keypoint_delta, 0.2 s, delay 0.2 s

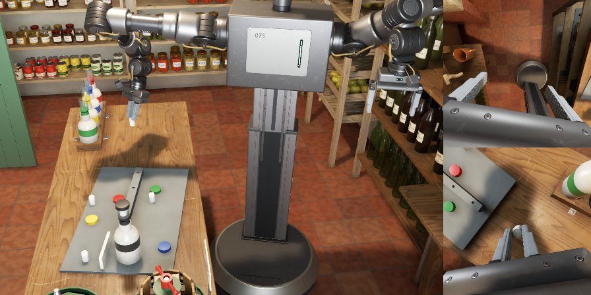R -363 1003 1735, -21 94 -26, -76 1 65, 19. L 493 683 1230, 0 100 0, -99 0 15, 110. Base. Camera 1187, 0 55 83, 100 -1 0

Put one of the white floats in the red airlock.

R429460550473501514495500518 L500500500 B500500500
